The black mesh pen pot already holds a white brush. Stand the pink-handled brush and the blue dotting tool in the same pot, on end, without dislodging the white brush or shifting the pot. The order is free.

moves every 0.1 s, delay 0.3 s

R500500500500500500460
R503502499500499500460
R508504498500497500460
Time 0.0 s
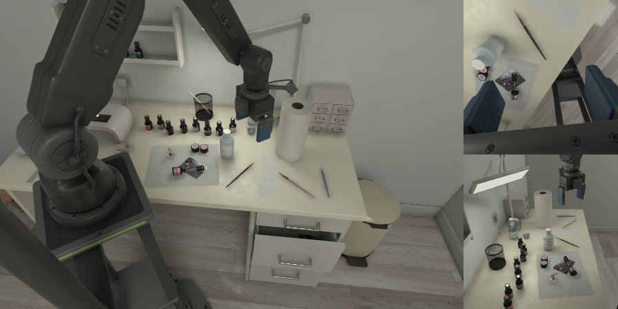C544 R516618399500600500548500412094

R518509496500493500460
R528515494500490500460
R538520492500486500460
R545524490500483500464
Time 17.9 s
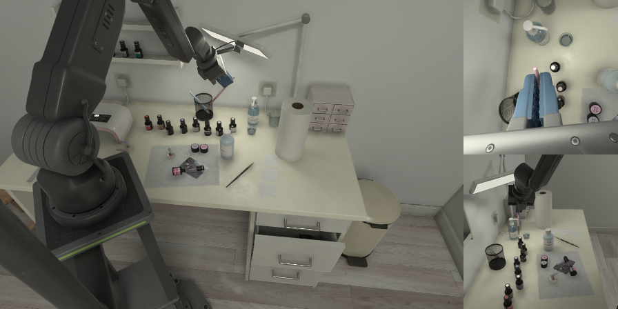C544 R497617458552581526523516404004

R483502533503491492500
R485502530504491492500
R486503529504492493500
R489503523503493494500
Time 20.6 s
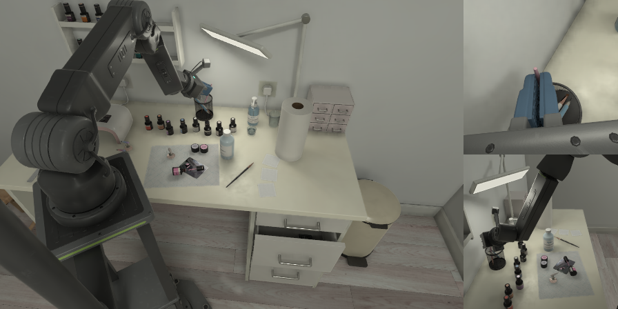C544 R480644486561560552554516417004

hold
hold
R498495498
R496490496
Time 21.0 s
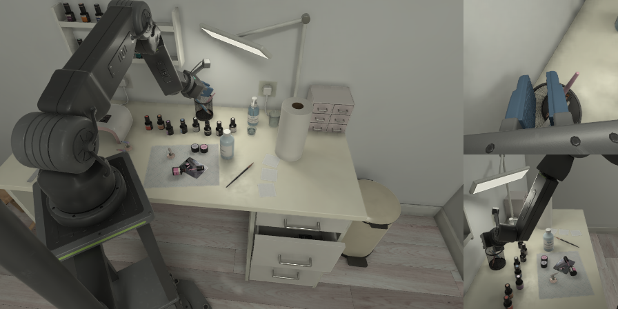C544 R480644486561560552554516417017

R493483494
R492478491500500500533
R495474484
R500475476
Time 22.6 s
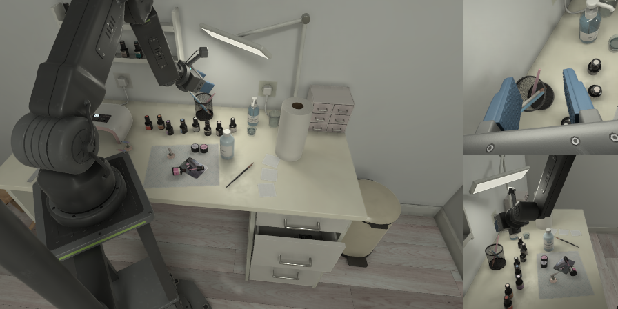C544 R480626469561560552554516417050

hold
hold
hold
hold
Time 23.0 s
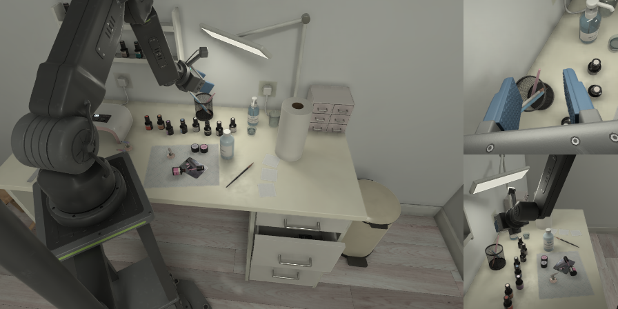C544 R480626469561560552554516417050

done
